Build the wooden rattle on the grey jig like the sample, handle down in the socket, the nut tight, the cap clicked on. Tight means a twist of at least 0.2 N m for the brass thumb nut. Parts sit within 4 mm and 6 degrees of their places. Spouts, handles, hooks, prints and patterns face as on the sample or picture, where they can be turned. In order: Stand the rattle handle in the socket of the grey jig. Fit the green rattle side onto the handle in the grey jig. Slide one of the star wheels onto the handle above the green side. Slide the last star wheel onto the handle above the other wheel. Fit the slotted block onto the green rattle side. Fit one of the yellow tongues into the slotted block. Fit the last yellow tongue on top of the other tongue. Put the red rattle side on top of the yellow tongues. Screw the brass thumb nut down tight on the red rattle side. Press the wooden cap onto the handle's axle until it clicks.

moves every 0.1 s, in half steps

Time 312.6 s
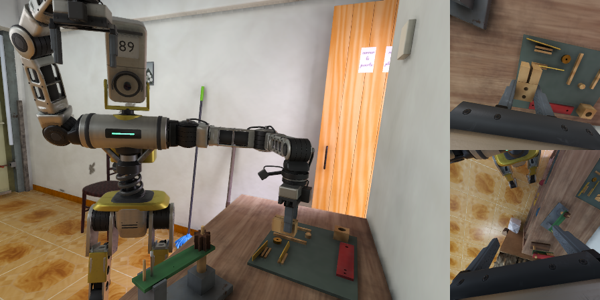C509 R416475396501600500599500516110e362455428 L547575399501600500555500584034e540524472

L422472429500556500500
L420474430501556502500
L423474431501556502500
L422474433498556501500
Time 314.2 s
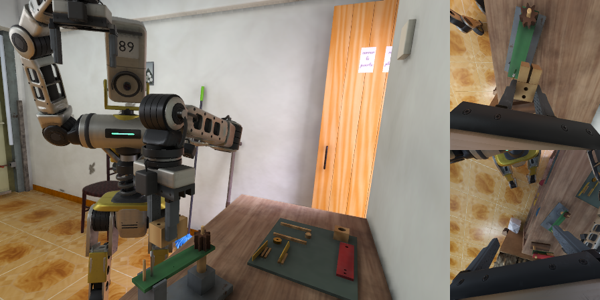C509 R416475396501600500599500516110e362455428 L474555347500600500579500438034e502515413

L483526488
L498520496
L500508500
hold
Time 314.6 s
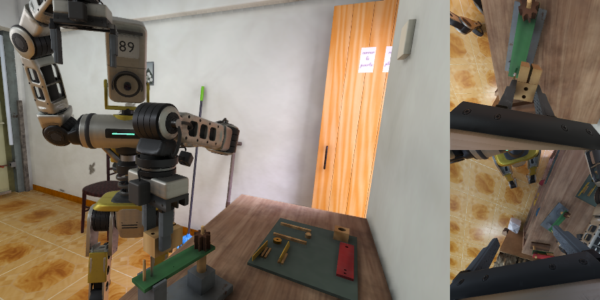C509 R416475396501600500599500516110e362455428 L473559346500600500578500437034e500517412

hold
L487504510
L475508521500502500500
L475510521
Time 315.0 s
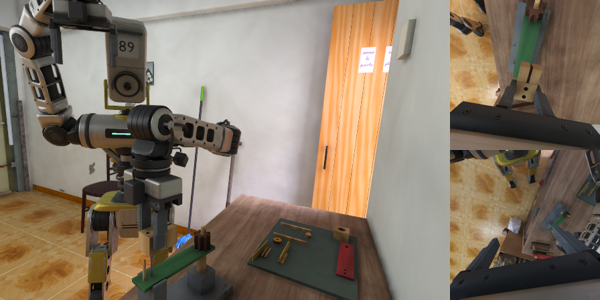C509 R416475396501600500599500516110e362455428 L469560349500600500577500436034e501518412

L483512515
L493516508
L498518501
L500518500
